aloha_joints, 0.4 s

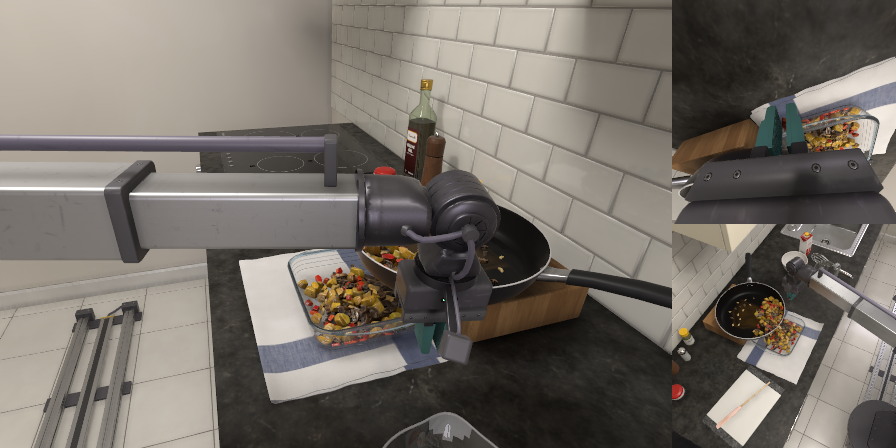R joints 16 194 192 5 -91 -93, 807 -205 93, 2 8 -100, -97 23 0, 10. Torso joints 716. Camera 570 -540 458, 27 84 -47, 95 -30 1
[0.285, 0.194, 0.192, 0.086, -1.580, -1.626, 0.10, 0.716]

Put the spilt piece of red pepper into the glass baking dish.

[0.248, 0.170, 0.168, 0.048, -1.572, -1.573, 0.10, 0.715]
